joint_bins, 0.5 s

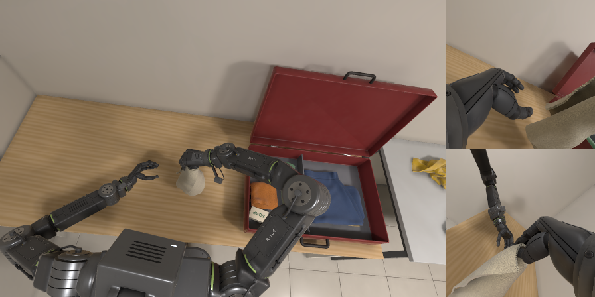R joints 135 30 -146 114 28 28 73, 439 -17 1130, 1 34 -94, 3 94 34, 0, tips 11 30 103, 17 37 104, 3 40 106, -11 39 103, -23 40 92. L joints 14 60 -48 118 154 8 -22, 467 115 983, 19 -95 -24, -98 -19 1, 39, tips 13 -14 104, 17 -65 105, 3 -67 105, -11 -66 102, -23 -68 92. Torso joints 788. Base. Camera 112 -88 1965, 45 -7 -89, 7 -99 12

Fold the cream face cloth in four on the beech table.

128 128 128 128 128 128 128 0 128 128 128 128 128 128 128 128 128 128 128 128 128 128 128 170 109 79 154 140 213 115 123 128 129 128 128 127 128 128 129 128 128 129 128 128 129 128 128 128 128 128
